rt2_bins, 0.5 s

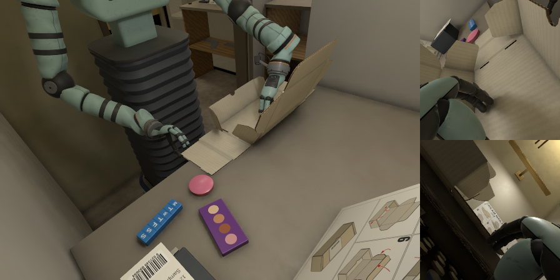R 409 -147 805, 82 -1 -57, 57 12 81, 64, tips 13 1 104, 18 77 106, 4 78 105. L 526 107 854, 1 -1 -100, -38 92 -1, 61, tips 12 -2 104, 17 -76 105, 3 -75 105. Base. Camera 920 -398 1286, -63 44 -63, 65 75 -12

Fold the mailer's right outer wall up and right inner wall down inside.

0 156 130 127 129 127 143 54 128 128 128 128 128 128 128 128 128 128 128 128 128 128 128 58 128 128 128 128 128 128 128 128 128 128 128 128
